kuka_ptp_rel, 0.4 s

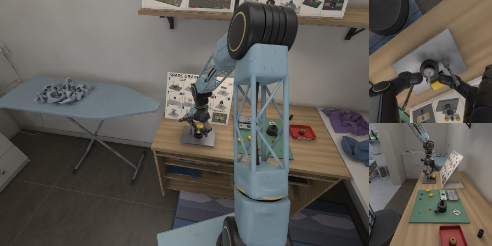R joints 15 38 12 108 -13 35 -27, 688 -67 864, 0 0 -100, 86 52 0, 31, tips 0 -29 158, 30 125 157, 0 26 160, -30 125 157. Torso joints 485. Camera 19 184 1639, 68 -17 -71, -24 -97 0

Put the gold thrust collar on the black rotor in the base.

PTP_REL {A1 0.96, A2 -4.58, A3 1.11, A4 -0.53, A5 1.63, A6 4.93, A7 -0.78}
GRIP(23.1)
SET_thumb({thumb_x 0.0, thumb_y 0.3, thumb_z 0.0})
SET_middle({middle_x 0.0, middle_y -2.4, middle_z -1.0})
SET_ring({ring_x 0.0, ring_y -1.1, ring_z 0.2})
